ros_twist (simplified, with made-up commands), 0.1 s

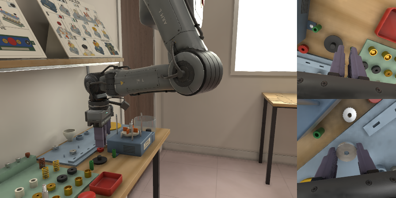R 331 -28 45, 0 0 -100, 49 87 0, 41. L 215 183 92, 0 0 -100, -17 99 0, 13. Base. Camera -174 819 383, 31 -93 -19, -95 -31 -1

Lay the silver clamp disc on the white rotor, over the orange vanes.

right_twist: {linear: {x: -0.167, y: -0.104, z: 0.125}, angular: {x: -0.02, y: 0.01, z: 0.28}}
right_gripper: {position: 0.031}
left_twist: {linear: {x: 0.000, y: 0.000, z: 0.000}, angular: {x: 0.00, y: 0.00, z: 0.00}}
left_gripper: {position: 0.013}
cmd_vel: {linear: {x: 0.000, y: 0.000}, angular: {z: 0.00}}
